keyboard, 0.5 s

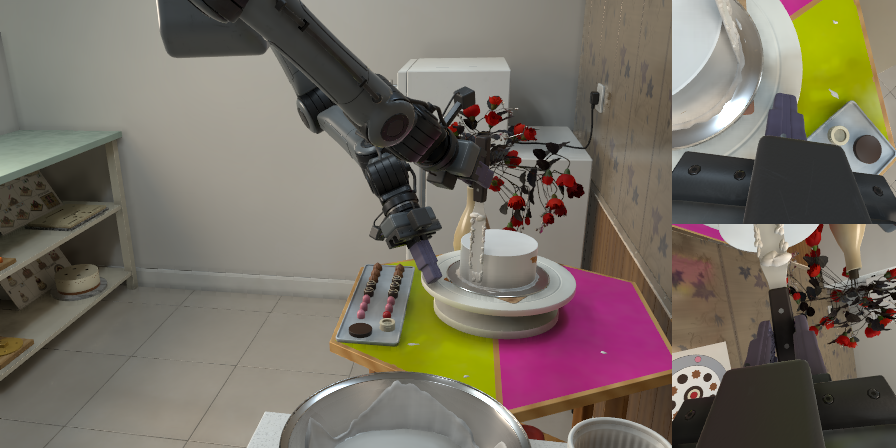R 225 277 998, 61 50 62, -71 0 70, 22. L 159 465 1028, 34 73 -60, -86 0 -50, 0. Base. Camera 553, -1 33 94, 100 3 0

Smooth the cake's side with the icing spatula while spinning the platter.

R> f1 i1 l1 x6 L> d2 w57 q11
